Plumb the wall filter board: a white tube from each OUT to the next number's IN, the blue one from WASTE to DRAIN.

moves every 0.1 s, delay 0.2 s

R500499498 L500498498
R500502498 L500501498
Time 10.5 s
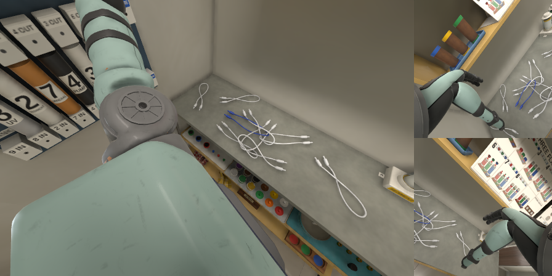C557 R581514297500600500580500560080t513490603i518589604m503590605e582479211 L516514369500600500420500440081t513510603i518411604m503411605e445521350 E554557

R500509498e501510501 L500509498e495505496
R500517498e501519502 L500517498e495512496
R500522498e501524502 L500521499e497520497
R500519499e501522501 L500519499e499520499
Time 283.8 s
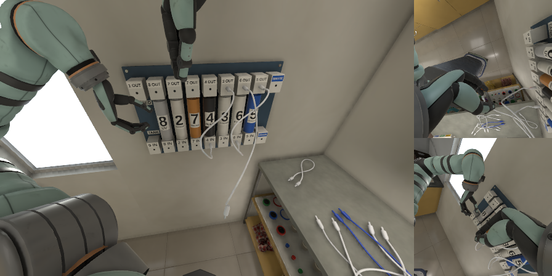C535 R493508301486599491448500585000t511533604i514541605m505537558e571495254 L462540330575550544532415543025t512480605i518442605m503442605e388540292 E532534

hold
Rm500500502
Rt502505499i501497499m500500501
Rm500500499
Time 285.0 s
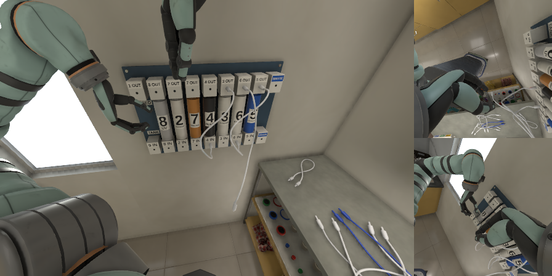C535 R492508301486599491448500585000t511534604i516542605m505537557e571495254 L462540330575550544532415543025t512480605i518442605m503442605e389540292 E532534

R550511500t501483500i498519500m500500505
R551511500
R549511500
R547511500t500497500i499503500
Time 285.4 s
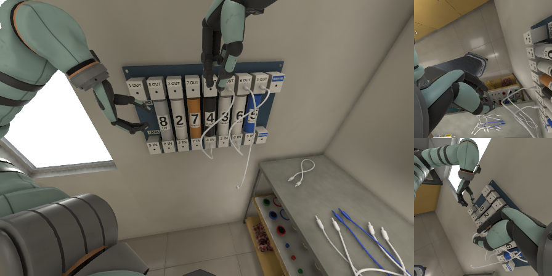C535 R508512302486599492448500585007t512525604i515553606m505537560e586500252 L462540330575550544532415543025t512480605i518442605m503442605e389540292 E532534

R547511500
R547512500
R546514500
R546516500t500497501i499503500
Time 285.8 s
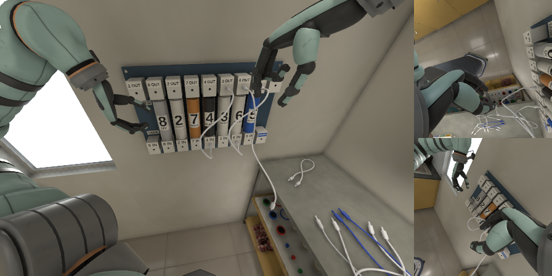C535 R529518303486599492448500585019t512517604i513561605m505537562e601508248 L462540330575550544532415543025t512480605i518442605m503442605e388541292 E532534

R545519500500501500500t500495501i499505500
R542523500500501501500
R539526499500501501500i500503500
R538528499
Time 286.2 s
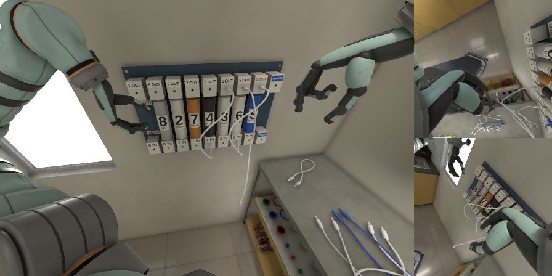C535 R552527304485599492448499586024t512514605i512565606m505537562e616521239 L462540330575550544532415543025t512480605i518442605m503442605e388541292 E532534

R537531500500502501500
R537532500
R537532499500502501500
R537532500501502501500
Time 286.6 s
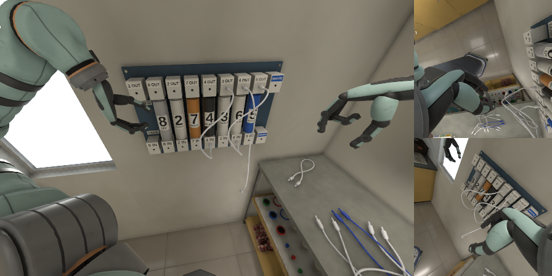C535 R566539305483598492450498587027t512512605i513567606m505537562e622530234 L461540330575550544532415543025t512480605i518442605m503442605e388541292 E532534

R537533500501502501500
R537533500
R537533500500501501500
R532529499500502501500
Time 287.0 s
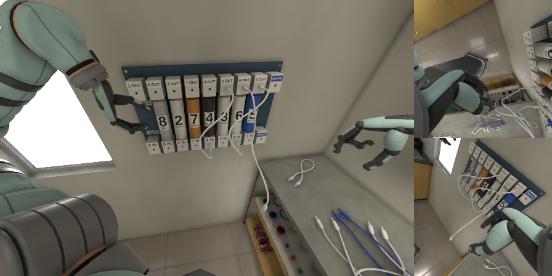C535 R583554305481598494452496588027t512512605i513567606m505537562e628541226 L461540330575550544532415543025t512480605i518442605m503442605e388541292 E532534

R518516499
R505504499
hold
hold
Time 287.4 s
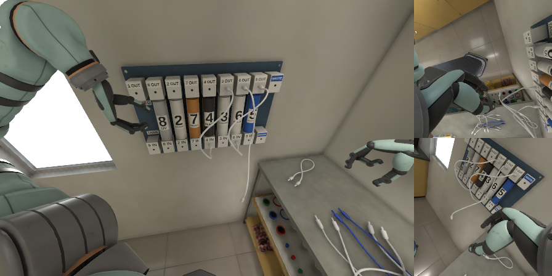C535 R596566306479598494454495589027t512512605i513567606m505537562e630549221 L461540330575550544532415543025t512480605i518442605m503442605e388541292 E532534

hold
hold
hold
hold
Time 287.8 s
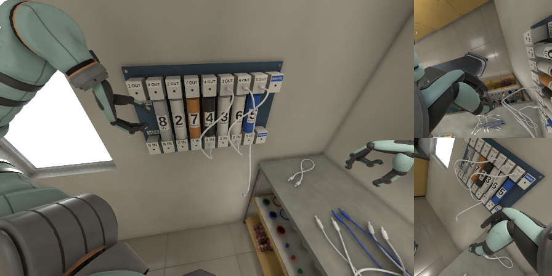C535 R596566306479598494454496589027t512512605i513567606m505537562e630549221 L461540330575550544532415543025t512480605i518442605m503442605e388541292 E532534

hold
hold
hold
hold
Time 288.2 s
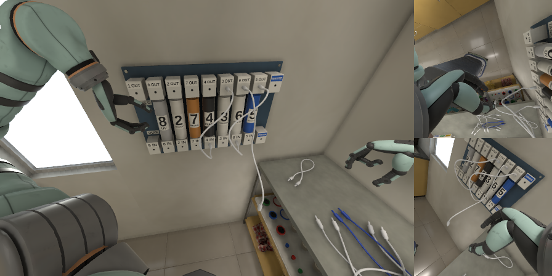C535 R596566306479598494454496589027t512512605i513567606m505537562e630549221 L461540330575550544532415543025t512480605i518442605m503442605e388541292 E532534

hold
hold
hold
hold
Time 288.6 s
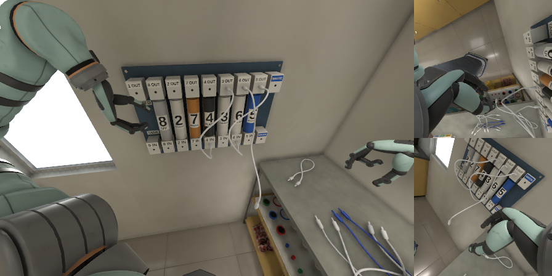C535 R596566306479598494454496589027t512512605i513567606m505537562e630549221 L461540330575550544532415543025t512480605i518442605m503442605e388541292 E532534

hold
hold
hold
hold
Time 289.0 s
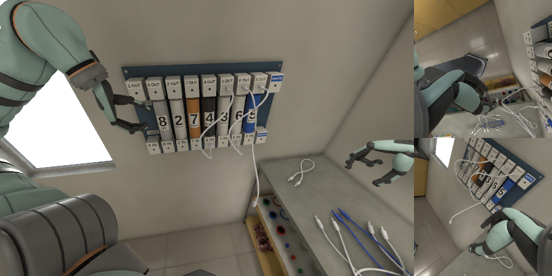C535 R596566306479598494454496589027t512512605i513567606m505537562e630549221 L461540330575550544532415543025t512480605i518442605m503442605e388541292 E532534

hold
hold
hold
hold
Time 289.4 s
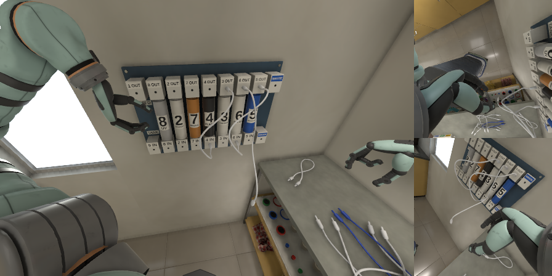C535 R596566306479598494454496589027t512512605i513567606m505537562e630549221 L461540330575550544532415543025t512480605i518442605m503442605e388541292 E532534

hold
hold
hold
hold
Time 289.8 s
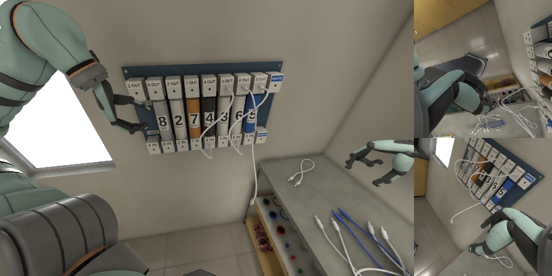C535 R596566306479598494454496589027t512512605i513567606m505537562e630549221 L461540330575550544532415543025t512480605i518442605m503442605e388541292 E532534

hold
hold
hold
hold
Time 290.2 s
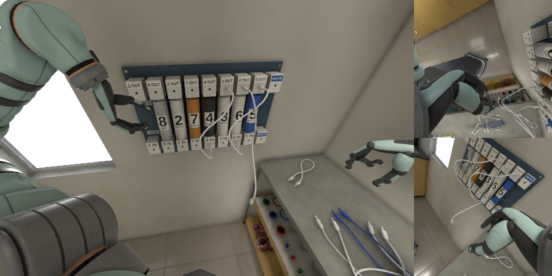C535 R596566306479598494454496589027t512512605i513567606m505537562e630549221 L461540330575550544532415543025t512480605i518442605m503442605e388541292 E532534

hold
hold
hold
hold
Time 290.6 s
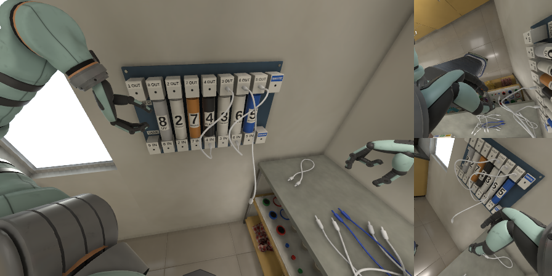C535 R596566306479598494454496589027t512512605i513567606m505537562e630549221 L461540330575550544532415543025t512480605i518442605m503442605e388541292 E532534

hold
hold
hold
hold
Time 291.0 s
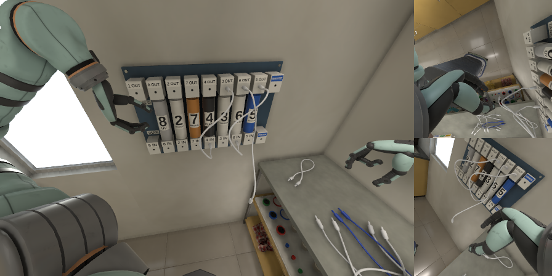C535 R596566306479598494454496589027t512512605i513567606m505537562e630549221 L461540330575550544532415543025t512480605i518442605m503442605e388541292 E532534

hold
hold
B493501498
B479503495
B465505492
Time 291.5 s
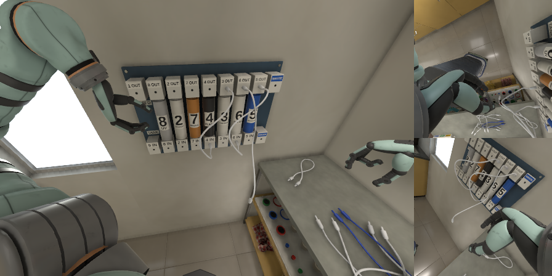C535 R596567306479598494454496589027t512512605i513567606m505537562e630549221 L461540330575550544532416543025t512480605i518442605m503442605e388541292 E532534

B454507490
B447508489
B445508488
B450507489
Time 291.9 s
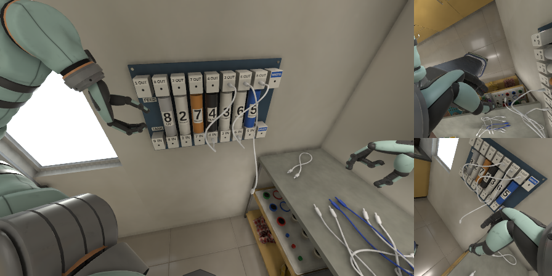C535 R595566304479598494454496589027t512512605i513567606m505537562e631549221 L460540328575550544532416543025t512480605i518442605m503442605e388541292 E532534

B459506491
B472504494
B487502497
hold
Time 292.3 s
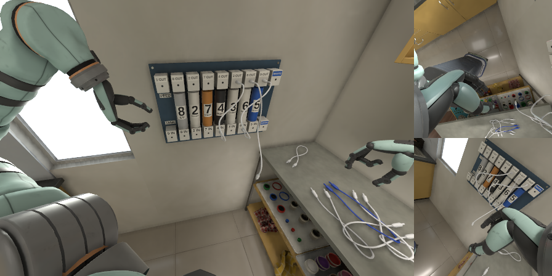C535 R596566306480598495454495589027t512512605i513567606m505537562e633549226 L462539330575550544531415543025t512480605i518442605m503442605e391541296 E532534

hold
hold
R499497496
hold
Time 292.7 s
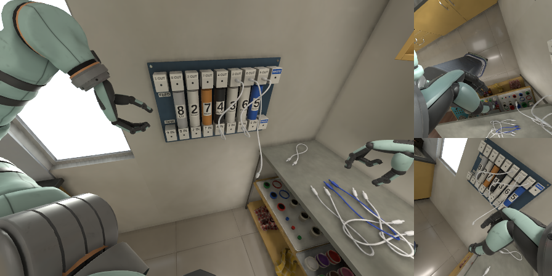C535 R596567306479598494454496589027t512512605i513567606m505537562e630549221 L461540330575551543532416543025t512480605i518442605m503442605e387540292 E532534

hold
hold
hold
hold
